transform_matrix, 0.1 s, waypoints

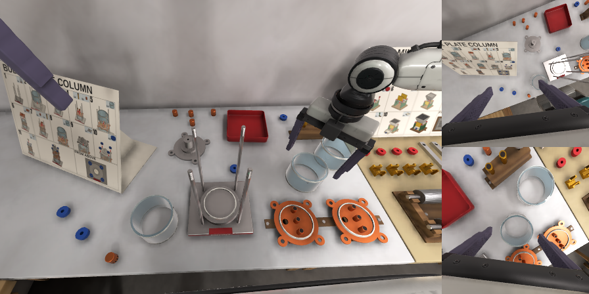R 424 -280 104, 0 0 -100, -73 -68 0, 128. L 403 278 357, 13 -4 -99, -26 -97 0, 128. Base. Head -4 51. Camera 146 -5 522, 63 -4 -78, -7 -100 0
right matrix: 0.682 -0.731 0.003 0.424 -0.731 -0.682 0.003 -0.280 0.000 -0.004 -1.000 0.104; gripper: 0.128
left matrix: 0.956 -0.261 0.134 0.403 -0.258 -0.965 -0.038 0.278 0.139 0.002 -0.990 0.357; gripper: 0.128
base: 0.000 0.000 0.000
head: -0.071 0.890

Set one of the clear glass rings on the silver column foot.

right matrix: 0.683 -0.730 0.004 0.422 -0.730 -0.683 0.003 -0.282 0.001 -0.005 -1.000 0.090
left matrix: 0.957 -0.257 0.132 0.403 -0.252 -0.966 -0.049 0.278 0.140 0.014 -0.990 0.356
head: -0.062 0.887
